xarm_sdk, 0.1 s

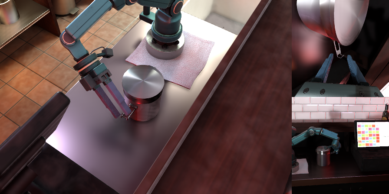R 391 81 124, 16 78 -60, -8 61 78, 46. Camera 680 324 766, -48 -28 -83, -54 84 3
arm.set_servo_cartesian([391.1, 81.2, 124.3, 127.3, 9.5, 175.3])
arm.set_gripper_position(494)

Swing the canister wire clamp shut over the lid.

arm.set_servo_cartesian([397.7, 103.4, 112.0, 127.0, 9.9, 174.8])
